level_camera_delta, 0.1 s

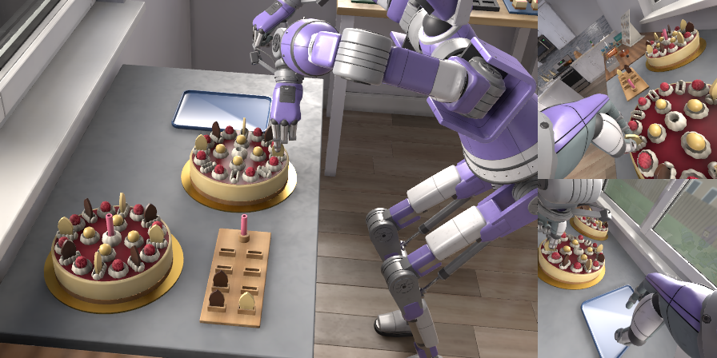R 33 784 1599, 0 100 0, -90 0 -44, 25, tips 15 19 125, 15 75 126, 6 43 74, -10 40 66. L 57 856 1303, 0 100 0, 4 0 100, 0, tips 16 -35 125, 17 -57 126, 6 -44 67, -10 -41 60. Base. Camera 1756, 2 59 81, 100 -4 0

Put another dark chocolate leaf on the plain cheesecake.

R500500500500500500499t500500500i500500500m500500499r500500500 L498474495500500500513t500507500i499490500m500499503r500501504
